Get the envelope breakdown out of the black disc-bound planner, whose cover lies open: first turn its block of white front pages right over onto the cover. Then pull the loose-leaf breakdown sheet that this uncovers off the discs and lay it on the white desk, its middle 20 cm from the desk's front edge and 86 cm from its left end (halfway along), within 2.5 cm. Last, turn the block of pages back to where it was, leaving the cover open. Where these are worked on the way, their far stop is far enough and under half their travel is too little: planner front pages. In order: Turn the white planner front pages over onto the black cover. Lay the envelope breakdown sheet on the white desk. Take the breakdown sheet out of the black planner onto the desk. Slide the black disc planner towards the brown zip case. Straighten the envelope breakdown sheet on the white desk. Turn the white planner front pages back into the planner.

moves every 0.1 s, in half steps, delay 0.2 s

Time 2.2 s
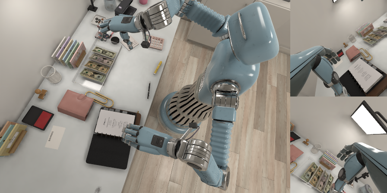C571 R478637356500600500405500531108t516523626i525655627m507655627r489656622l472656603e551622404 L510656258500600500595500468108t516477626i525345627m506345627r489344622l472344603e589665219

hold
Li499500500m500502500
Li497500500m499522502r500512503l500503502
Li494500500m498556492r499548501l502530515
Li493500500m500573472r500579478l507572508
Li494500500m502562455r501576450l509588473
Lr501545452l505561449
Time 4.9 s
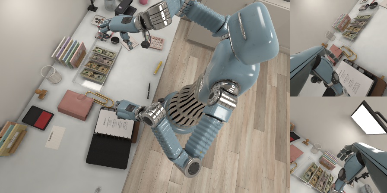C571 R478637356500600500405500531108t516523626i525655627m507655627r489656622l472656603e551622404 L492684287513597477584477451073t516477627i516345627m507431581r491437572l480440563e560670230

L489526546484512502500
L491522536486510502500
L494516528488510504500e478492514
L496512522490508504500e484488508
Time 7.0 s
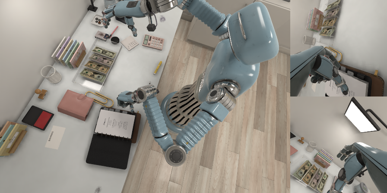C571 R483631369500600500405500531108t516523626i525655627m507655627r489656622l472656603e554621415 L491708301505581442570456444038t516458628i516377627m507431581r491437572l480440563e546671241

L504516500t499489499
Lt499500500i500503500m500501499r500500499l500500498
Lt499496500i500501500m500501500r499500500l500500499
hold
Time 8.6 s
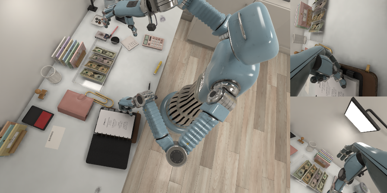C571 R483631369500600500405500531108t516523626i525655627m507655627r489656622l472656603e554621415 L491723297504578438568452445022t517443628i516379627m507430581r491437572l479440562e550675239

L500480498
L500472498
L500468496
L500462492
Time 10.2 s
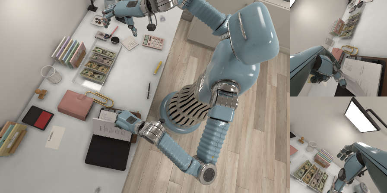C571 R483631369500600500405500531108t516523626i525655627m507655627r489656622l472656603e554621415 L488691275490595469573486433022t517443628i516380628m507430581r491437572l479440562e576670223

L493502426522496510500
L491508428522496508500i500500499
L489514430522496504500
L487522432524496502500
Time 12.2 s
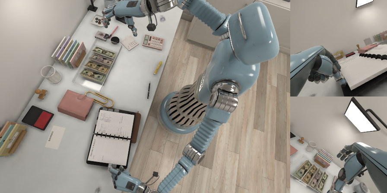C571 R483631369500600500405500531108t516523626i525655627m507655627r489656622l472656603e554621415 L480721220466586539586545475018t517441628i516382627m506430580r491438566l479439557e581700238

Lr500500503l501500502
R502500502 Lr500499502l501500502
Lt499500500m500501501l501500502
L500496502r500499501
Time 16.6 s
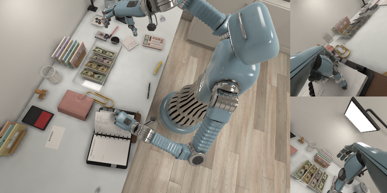C571 R483631369500600500405500531108t516523626i525655627m507655627r489656622l472656603e554621415 L485723287497600500582502443023t517445628i517382628m507431579r491438564l480439556e582699238

L488480510474514490500t499491499i500507499m501501496l500499497
L488476508472514490500t499492499i500507499m501501496r500499497
L490476508472514490500t499492499i500506500m501501496l500499498
L490474508474512490500t499492499i500505500m500501496r499498498
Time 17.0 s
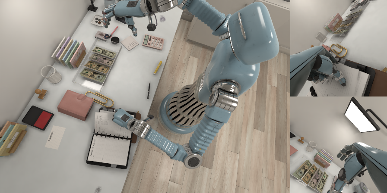C571 R483631369500600500405500531108t516523626i525655627m507655627r489656622l472656603e554621415 L483721287503599484576487436011t517437627i517390626m507429576r491438560l478438552e573693236

L490476506474512490500t499490498i501508500m500501496
L490478506474514490500t499491499i501507499m500501496r499498499
L490480506474514490500t499492500i501506499m501501496
L492482506474514490500t499494497i500505499m501501496
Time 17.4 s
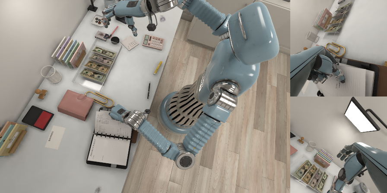C571 R483631369500600500405500531108t516523626i525655627m507655627r489656622l472656603e554621415 L481716288508593463568468434000t518429626i518397626m507428574r490437558l478437551e560684236

L492486506472514490500t499496497
L492490506474512490500t498496498i501508500
L496494504486506494500t499495500m500501497
L500496502496502498500
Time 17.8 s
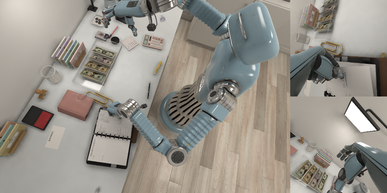C571 R483631369500600500405500531108t516523626i525655627m507655627r489656622l472656603e554621415 L479712288509582444558449436000t518421624i518403625m507429570r490436558l478437551e549676241

Lt499495499
Lt499493498i500505499
Lt499492497i500506498
hold
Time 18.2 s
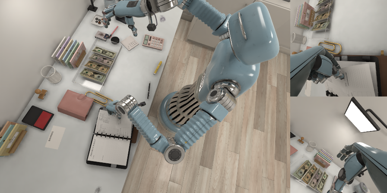C571 R483631369500600500405500531108t516523626i525655627m507655627r489656622l472656603e554621415 L479711288510580440556446437000t518420626i519406627m507427569r490436558l478437551e545674243

Li501507498
Lt499492497
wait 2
L494494506
L486486512
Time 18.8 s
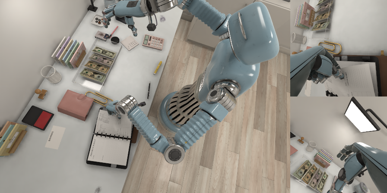C571 R483631369500600500405500531108t516523626i525655627m507655627r489656622l472656603e554621415 L479711288510580440556446437000t518420626i518406627m507426569r490436558l478437551e545674243

L482478520
L482476526
L486476530
L490476532
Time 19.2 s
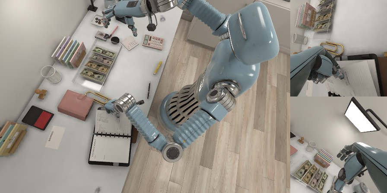C571 R483631369500600500405500531108t516523626i525655627m507655627r489656622l472656603e554621415 L476709290510580440556446437000t518420626i518406627m507426569r490436558l478437551e542673246

L494480534
L499482536
L503484538
L507488540
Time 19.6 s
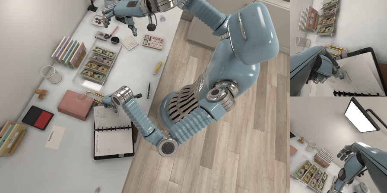C571 R483631369500600500405500531108t516523626i525655627m507655627r489656622l472656603e554621415 L474704297510580440556446437000t518420626i518406627m507426569r490436558l478437551e537672251

L509492540
L509494536
L506496522
hold
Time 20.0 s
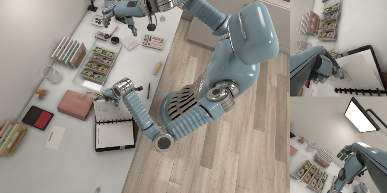C571 R483631369500600500405500531108t516523626i525655627m507655627r489656622l472656603e554621415 L474702304510580440556446437000t518420626i518406627m507426569r490436558l478437551e533672256

L502498502
hold
hold
hold
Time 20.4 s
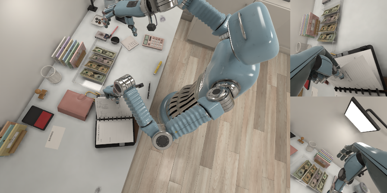C571 R483631369500600500405500531108t516523626i525655627m507655627r489656622l472656603e554621415 L475702308510580440556446437000t518420626i518406627m507426569r490436558l478437551e532672258

hold
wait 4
Ri498500500m499488502r500496501
Ri495500500m498454497r499466504l501485510
Ri493500500m499429478r500426486l505444515
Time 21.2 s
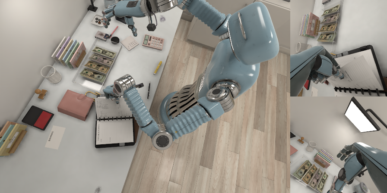C571 R483631369500600500405500531108t516523626i525655627m507655627r489656622l472656603e554621415 L475702308510580440556446437000t518420626i518406627m507426569r490436558l478437551e532672258

Ri493500500m501433462r501418459l508413490
Rm502459459r502444452l507425456
Rr502478463l503459449
Rr501495488l501491470
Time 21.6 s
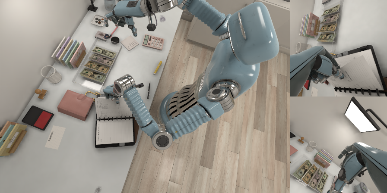C571 R483631369500600500405500531078t516523626i517655627m506579600r489574598l478582610e554621415 L475702308510580440556446437000t518420626i518406627m507426569r490436558l478437551e532672258

Rt500500499m500498496r500499497l500499488
Rt500499499r500499497l501501495
R500518500496498500500t500500499r500499497l501501496
R500558500488494502500l501500498
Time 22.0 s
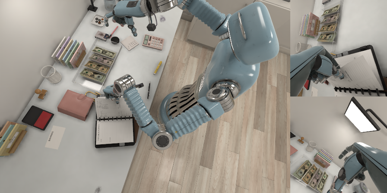C571 R483631369500600500405500531072t516524627i516655627m507569582r490563576l479560566e554621415 L475702308510580440556446437000t518420626i518406627m507426569r490436558l478437551e532672258

R498590500482490502500r500500498
R494602498480490502500e509580548
R492604494478490502500t500497500 L502498500
R492606490478490502500
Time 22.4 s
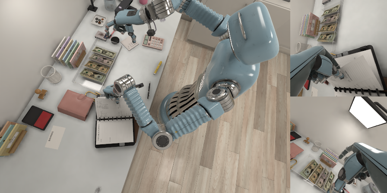C571 R482645369499600491404501526070t516526627i516655627m507569582r490563573l479561563e554631420 L475702308510580440556446437000t518420626i518406627m507426569r490436558l478437551e532672258

R490604490478490502500
R486604486478488502500
R482604482478488502500
R480602478478490502500e522578508
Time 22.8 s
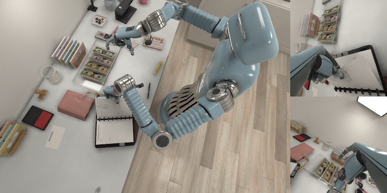C571 R480669366499597475402504518073t516523627i516655627m507569582r490563572l479561563e557650428 L475702308510580440556446437000t518420626i518406627m507426569r490436558l478437551e532673258

R478600476478490504500e522572500
R476600472478490504500e520572492
R474598466478490504500
R471596462478490504500
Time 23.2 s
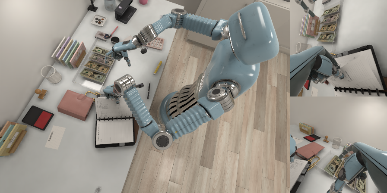C571 R475691360500591459400504509073t516523627i516655627m507569582r490563572l479561563e562667430 L475702308510580440556446437000t518420626i518406627m507426569r490436558l478437551e533672258

R469592458478490504500
R469588452480490504500
R469582446480490504500
R473574440480492504500
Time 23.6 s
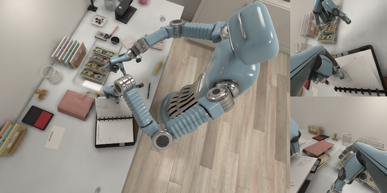C571 R468711350503583445400503500073t516523627i516655627m507569582r490563572l479561563e565681424 L475702308510580440556446437000t518420626i518406627m507426569r490436558l478437551e532673258

R481560442482494502500
R489544450486494502500
R496524466492496502500
R500520484498500500500
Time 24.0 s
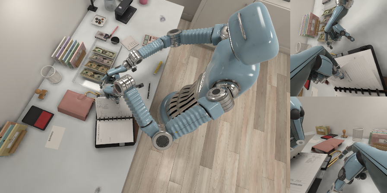C571 R464725337505575434400501492073t516523627i517656627m507569582r490563572l479561563e563688412 L475702308510580440556446437000t518420626i518406627m507426569r490436558l478437551e532672258

Ri499496502
Ri498495503
Ri497494503
hold
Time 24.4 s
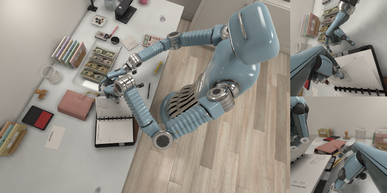C571 R463727334503573431400497492074t516523627i518659626m507569582r490563572l479561563e563690408 L476702308510580440556446437000t518420626i518406627m507426569r490436558l478437551e532672258

R504506498i496493503
R506494498502500492500
R514488500i496492503e498490514
R528490502i499497501
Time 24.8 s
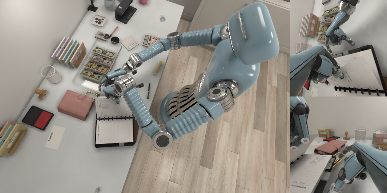C571 R463726334503573431400497492074t516523627i517658627m507569582r490563572l479561563e563691408 L476702308510580440556446437000t518420626i518406627m507426569r490436558l478437551e532673258

R538498501i501502499
R538512499i502504498
R528516496
R514516490
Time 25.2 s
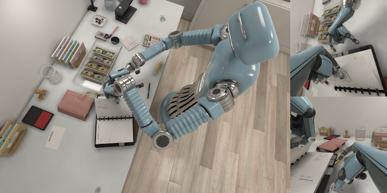C571 R469725334505573432400500493071t516523627i515652629m507569582r490563572l479561563e566692412 L476702308510580440556446437000t518420626i518406627m507426569r490436558l478437551e532672258

R504510486
R502504488
R504500488 L500502500
R506500484500502500500 L500506500
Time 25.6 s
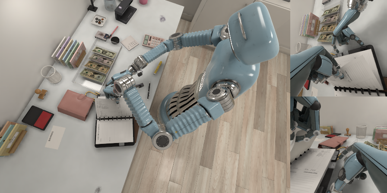C571 R472729332505573432400500492073t516523627i516655627m507569582r490563572l479561563e568696412 L475702308510580440556446437000t518420626i518406627m507426569r490436558l478437551e532672258

R506500480500504500500 L500512498
R510500474500504500500 L500516494
R512500472500506500500 L500516492
R512500472500506500500 L498514492
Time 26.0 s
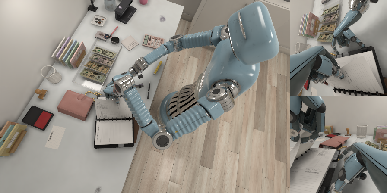C571 R473729329504573432400500494073t516523627i516655627m507569582r490563572l479561563e569697409 L475704308510580440556446437000t518420626i518406627m507426569r490436558l478437551e533673258

R510500472500506500500i501500501 L496510492
R510500472500506500500t500499499 L494500494
R510500474500506500500 L492492498
R510500478500506500500i501499500 L494488500
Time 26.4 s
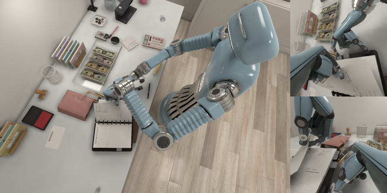C571 R475729324501573432400500499073t516523627i516656627m507569582r490563572l479561563e571701404 L475707306510580440556446437000t518420626i518406627m507426569r490436558l478437551e534674256

R508498480498504500500i501498500 L496488500
R508498480498504500500 L498488498
R508498482500504500500t500496499 L498490500
Ri501499501 L500494500
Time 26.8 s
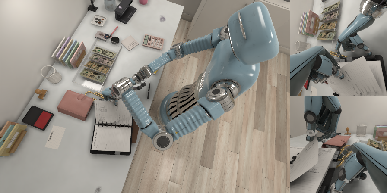C571 R476729320498573432400501503071t516525627i516656627m507569582r490563572l479561563e572704399 L473704306510580440556446437000t518420626i518406627m507426569r490436558l478437551e533673257

R502500496t500495499
hold
Rt501496499
Rt500499500
